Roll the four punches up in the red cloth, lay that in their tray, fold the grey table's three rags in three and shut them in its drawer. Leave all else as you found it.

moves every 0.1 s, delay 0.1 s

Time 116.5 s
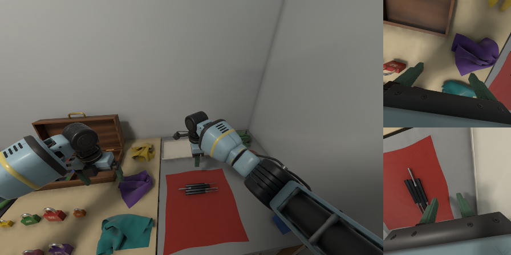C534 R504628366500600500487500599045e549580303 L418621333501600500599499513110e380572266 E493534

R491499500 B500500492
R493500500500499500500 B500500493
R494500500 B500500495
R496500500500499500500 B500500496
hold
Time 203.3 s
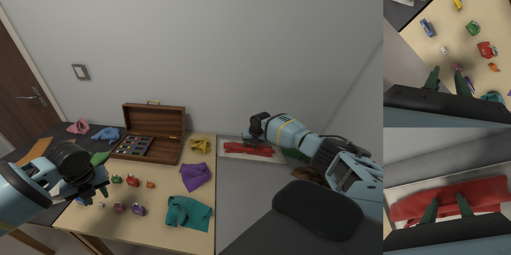C534 R582641406503597525599500485044e602575320 L420622317495600508585500553036e391570242 E469534

R499502497
R500502496
R500502496
R500502497
R500502498
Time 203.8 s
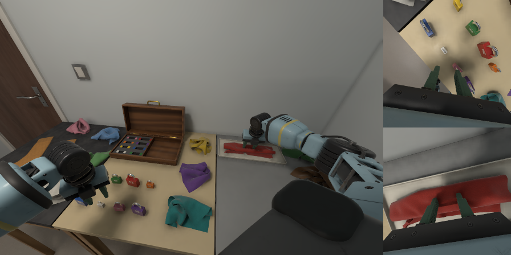C534 R582641405503597525599500485044e604574319 L420622317495600508585500553036e391570242 E469534

hold
hold
R500499500500500500540
R500498500499500500500
R500494500
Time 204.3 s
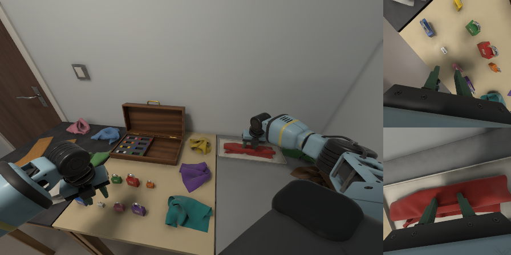C534 R582640404504597525599500485055e604574318 L420622317495600508585500553036e391570242 E469534

R499489500
R500487500500498500500
R500488500499495499500
R499493500498490499500
R498497500498487499500
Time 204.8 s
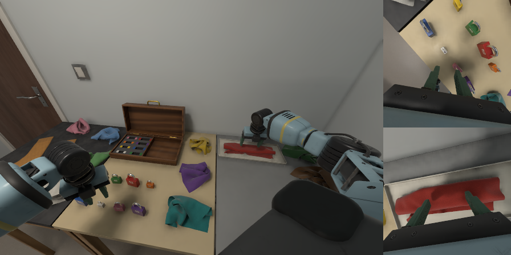C534 R582635404503597524600499490084e605572319 L420622317495600508585500553036e391570242 E469534

R499499500498485499500
R499499500498485499500
R499499500498484498500
R499500500498484498500
R500500500498484499500
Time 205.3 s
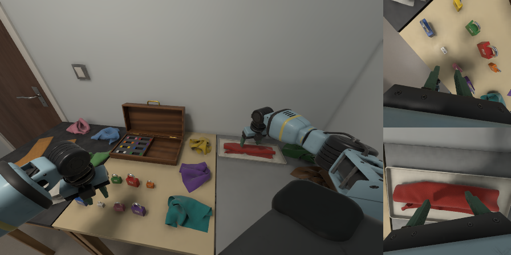C534 R581634404500598520598496519084e604572319 L420622317495600508585500553036e391570242 E469534

R500500500497485499500
R500499500497485498500
R498499500498484498500
R499500500498484499500
R499500499498485499500
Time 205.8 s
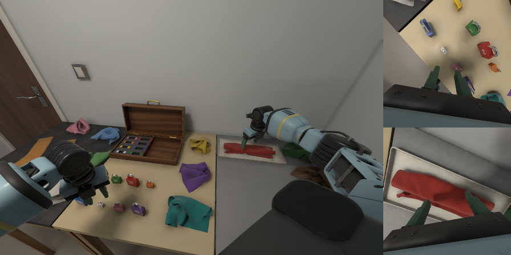C534 R581634404497599515588495547084e601572321 L420622317495600508585500553036e391570242 E469534

R500499500498485498500
R500499500498485498500
R500500500497485498500
R499500499497484499500
R499499500498484499500
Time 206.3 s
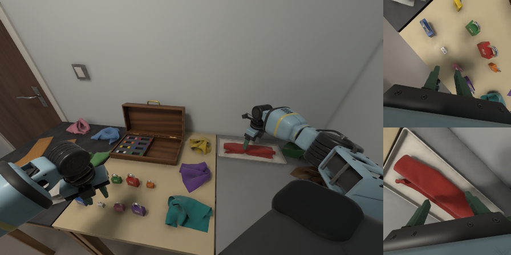C534 R581634404497599510571496570084e598572323 L420622317495600508585500553036e391570242 E469534

R500499500498484498500
R500499500498485498500
R500499500498485499500
R500499499498485499500
R500500500498484498500
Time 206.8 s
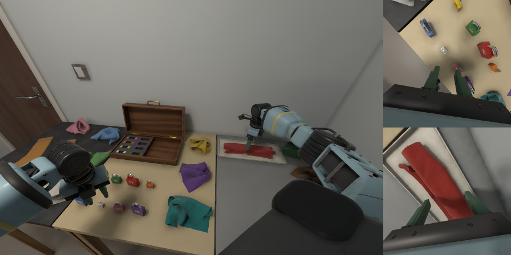C534 R581634404497600505548497588084e595572325 L420622317495600508585500553036e391570242 E469534

R500500500497484498500
R499500500497485498500
R499499500498486499500
R500499499499488499500
R501499500499492499500
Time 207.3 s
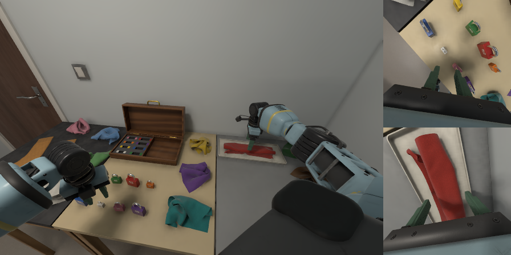C534 R580633403499600500522500598084e590571327 L420622317495600508585500553036e391570242 E469534

R501500500499495499500
hold
hold
hold
R500501500500500500496
R500503501
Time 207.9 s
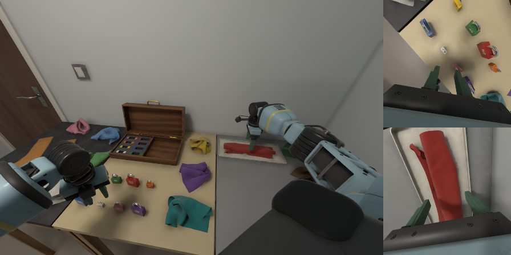C534 R581633403500600499515501599084e589571328 L420622317495600508585500553036e391570242 E469534

R500507501
R500510501501500501500
R500513501
R501514501
R500513501
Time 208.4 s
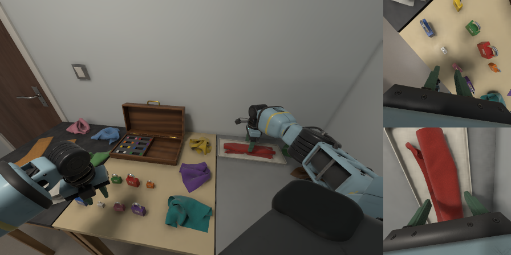C534 R581637404500600500515500599080e588572328 L420622317495600508585500553036e391570242 E469534

R500512501
R500508501
R500504500
hold
R500501500
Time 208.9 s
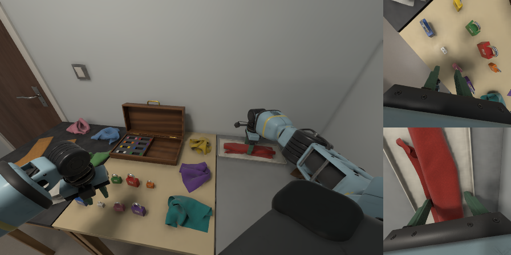C534 R581643404500600500515500599080e585574328 L420622317495600508585500553036e391570242 E469534

hold
hold
R500500500500500500497
hold
hold
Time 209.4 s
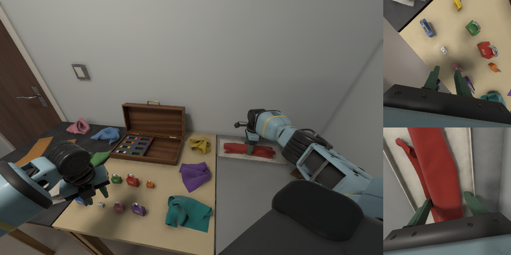C534 R581643404500600500515500599077e584574328 L420622317495600508585500553036e391570242 E469534

R500500500500500500497
hold
R500500500500500500497
hold
R500500500500500500497
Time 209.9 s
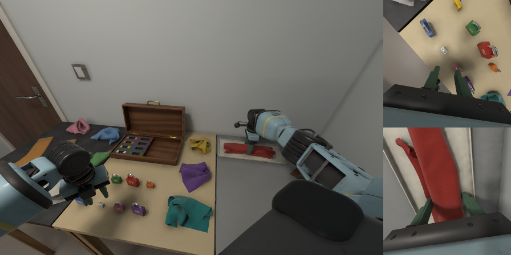C534 R581643404500600500515500599071e584574328 L420622317495600508585500553036e391570242 E469534

hold
R500500500500500500497
hold
R500500500500500500497
hold
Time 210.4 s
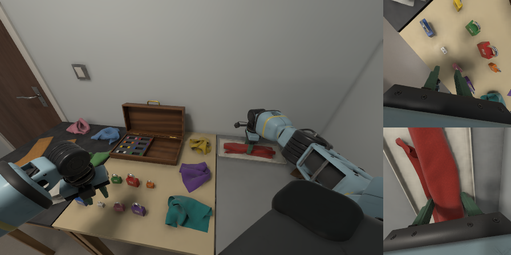C534 R581643404500600500515500599062e584574328 L420622317495600508585500553036e391570242 E469534

R500500500500500500497
hold
R500500500500500500497
hold
R500500500500500500497
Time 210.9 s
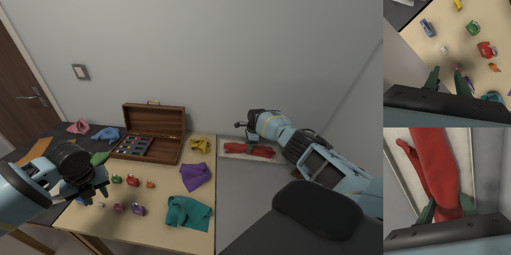C534 R581643404500600500515500599056e584574328 L420622317495600508585500553036e391570242 E469534

hold
R500500500500500500497
hold
R500500500500500500497
hold
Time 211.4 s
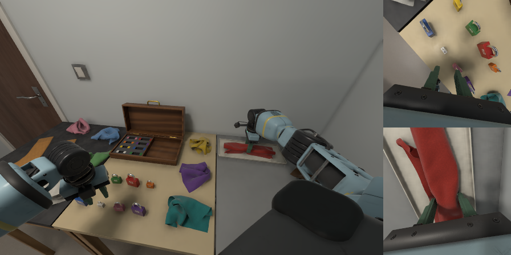C534 R581643404500600500515500599048e585574328 L420622317495600508585500553036e391570242 E469534

R500500500500500500497
hold
hold
hold
hold
R500500500500500500490
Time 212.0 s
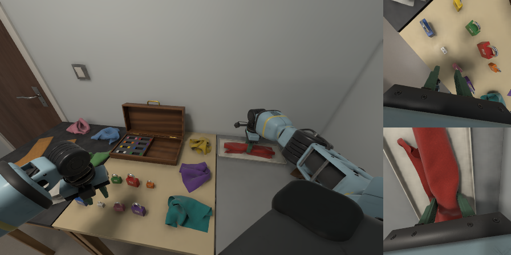C534 R581643404500600500515500599047e585574328 L420622317495600508585500553036e391570242 E469534

R500500500500500500490
R500501500500500500490
R500501500500500500490
R500501500500500500490
hold
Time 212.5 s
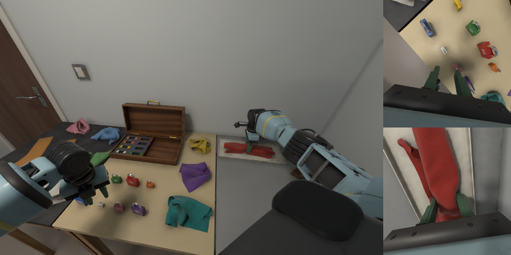C534 R581643404500600500515500599044e585574328 L420622317495600508585500553036e391570242 E469534

hold
R500501499499500500510
R500501499499500500505
R500500500
hold
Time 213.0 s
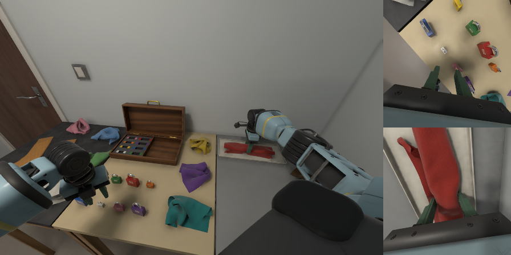C534 R581643404500600500515500599049e584574328 L420622317495600508585500553036e391570242 E469534

hold
hold
hold
hold
R500499500
R500498500
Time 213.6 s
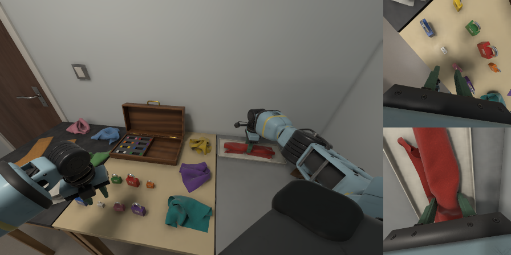C534 R581643404500600500515501599049e584574328 L420622317495600508585500553036e391570242 E469534

R500496500
R500495500
R500496500501500500500
R500497500
R500499500
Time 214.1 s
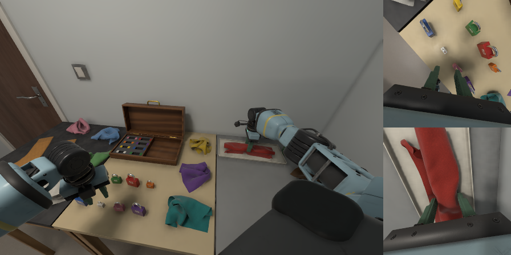C534 R581641404500600500515500599049e586574328 L420622317495600508585500553036e391570242 E469534

hold
hold
hold
R500500500500500499497
hold
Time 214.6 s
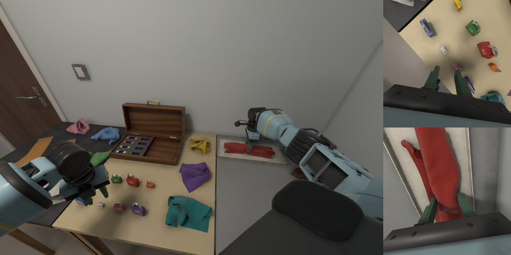C534 R581641404500600500515500599049e586574328 L420622317495600508585500553036e391570242 E469534

R500500500500500500497
hold
R500500500500500500497
hold
R500501500500500500497
